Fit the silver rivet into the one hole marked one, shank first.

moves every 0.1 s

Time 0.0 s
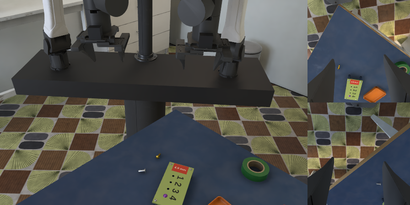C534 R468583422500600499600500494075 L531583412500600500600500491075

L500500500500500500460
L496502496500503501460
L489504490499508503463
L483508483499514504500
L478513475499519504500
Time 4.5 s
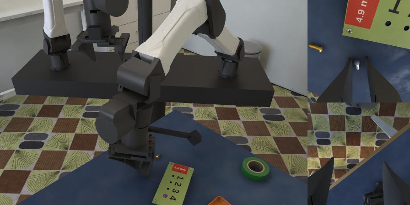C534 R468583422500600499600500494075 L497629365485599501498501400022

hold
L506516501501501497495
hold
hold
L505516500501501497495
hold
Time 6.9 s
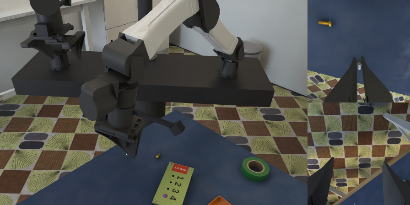C534 R438583424499600500599501489075 L488623373486599506468501405008

R476501504 L480489525500529502500
R486501504 L480490522499527503500
L480494518498525503500
R496500502 L486512516500521502500
L492529515503516500500
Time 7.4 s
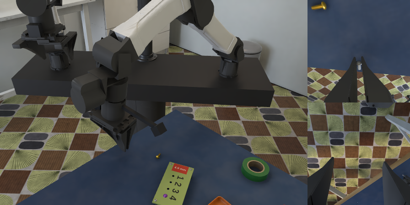C534 R434583425499600501600501493075 L483625381488599510444502417008

L496533511503511499500
L497530506
L497526504502505500500
hold
hold
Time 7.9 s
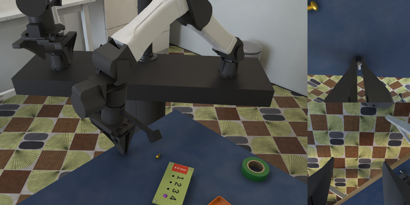C534 R434583425499600501600501493075 L482629382489599511439502421008

L500518506502503499512
hold
hold
hold
L497516502501502501514
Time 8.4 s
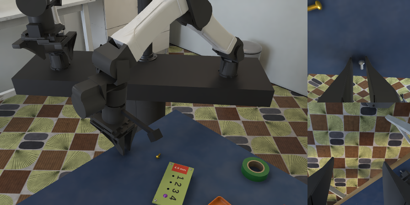C534 R434583425499600501600501493075 L483629384491599514439506421031

L496503500500501502500
L491489492497499506500
L490473489495498507500
L490458488495494508500
L496449488497482507500
L503445491500467506500
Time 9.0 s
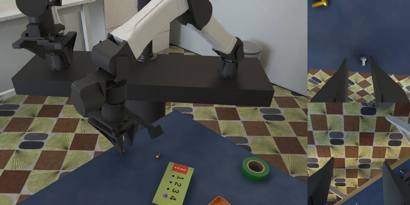C534 R434583425499600501600501493075 L483625382489599513443504418034

L513461499506452500500
L521485510513441494500
L524503521518435490500
L522512530521432488500
L514514530522430488500
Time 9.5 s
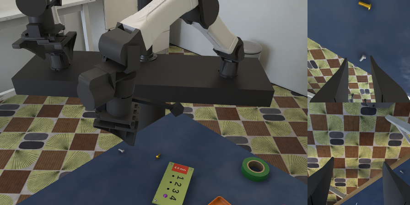C534 R434583425499600501600501493075 L489619383485598514500514401034

L507515527521429489500
L502515524522429489500
L499513522522428488500
L495511518522429488500
L492510515522429487500
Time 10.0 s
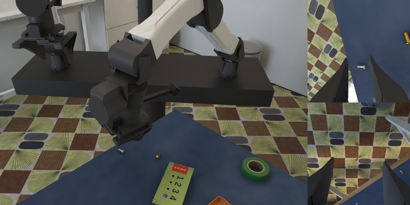C534 R434583425499600501600501493075 L490620389481596520568528432034

L489510511523429487500
L487510507523429486500
L486511502524429486500
L485512497525430486500
L485512492525430486500
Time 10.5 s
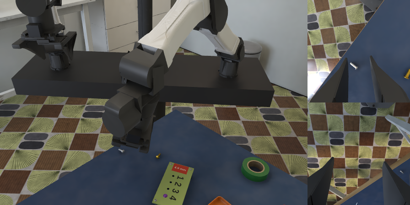C534 R434583425499600501600501493075 L486619389476594524597524502034

L485513488525431486500
L487515486525435486500
L488517486523441487500
L490522487520451489500
L493526491517461491500
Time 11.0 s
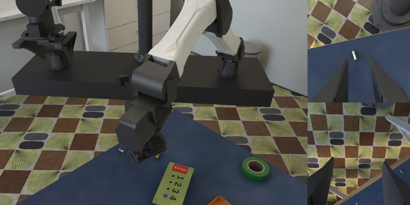C534 R434583425499600501600501493075 L483621384471592527577505564034

L495528495513472494500
L497527498510482496500
L499523499
hold
hold
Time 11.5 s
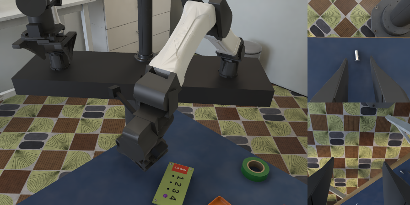C534 R434583425499600501600501493075 L482625383470591529565497576034

hold
L499515503
L497519504504498500495
L496521505
L496523506504498500500
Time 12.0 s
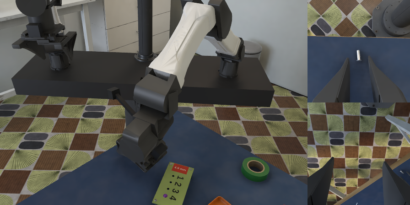C534 R434583425499600501600501493075 L481627383470591529564497577029

L498521506504498500495
L498518505
L499517505
L498516505
L499516505
hold
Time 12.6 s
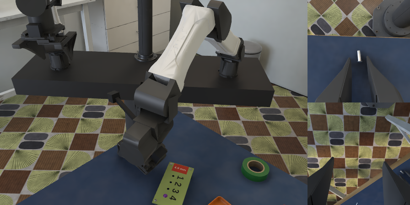C534 R434583425499600501600501493075 L481629382469591528563498577024

L500516506504499500497
hold
L500516506
hold
hold
L500516506504499499495
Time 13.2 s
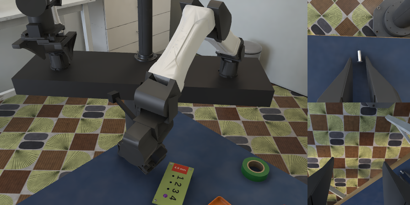C534 R434583425499600501600501493075 L480629382469591528563498577016

hold
L500516507504499499495
hold
L501516507504499499497
hold
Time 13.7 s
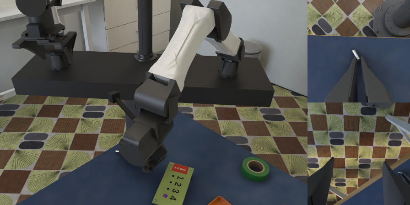C534 R434583425499600501600501493075 L480629382469591528563498577008

L501516507504499499497
hold
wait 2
L501516506504499498513
hold
hold
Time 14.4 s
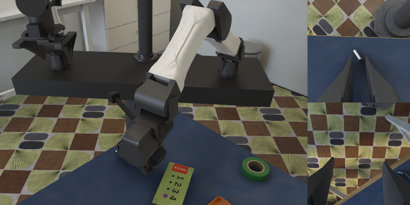C534 R434583425499600501600501493075 L480629382468591528563499578020

hold
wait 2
L501505506502498498514
L500485502499497498500
L498475501497493498500
L496474503497489497500
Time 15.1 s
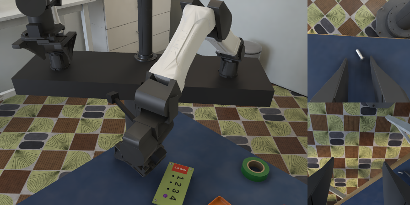C534 R434583425499600501600501493075 L480628382467591527561499579034

L493475501495483498500
L490478498494479500500
L491485494494476501500
L493491492494475501500
L494493490495477501500
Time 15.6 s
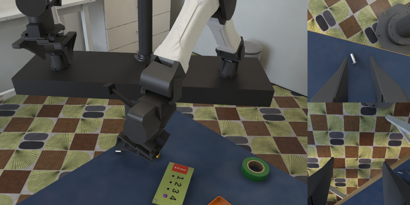C534 R434583425499600501600501493075 L480625385465592519543498590034

L494493489495480502500
L493491489495484502500
L493490489494487503500
L494490491
hold
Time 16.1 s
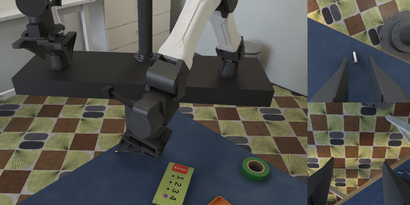C534 R434583425499600501600501493075 L479626384462592513529498596034

hold
hold
hold
L499492493496496501500
L502497490497493501495
